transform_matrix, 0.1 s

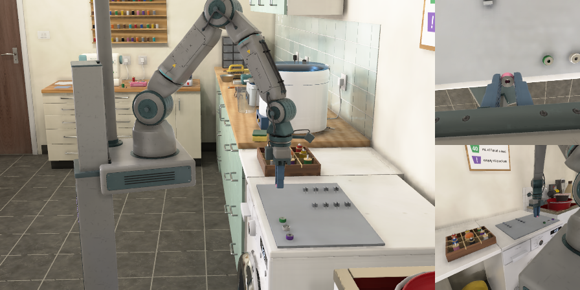R 394 -287 98, 0 0 -100, -25 -97 0, 19. Base. Camera -198 -1643 624, 27 93 -27, 96 -28 0
matrix: 0.969 -0.245 0.004 0.394 -0.245 -0.969 -0.004 -0.287 0.004 0.003 -1.000 0.098; gripper: 0.019
base: 0.000 0.000 0.000

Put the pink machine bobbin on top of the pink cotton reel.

matrix: 0.969 -0.245 0.000 0.411 -0.245 -0.969 -0.002 -0.236 0.001 0.002 -1.000 0.107; gripper: 0.000
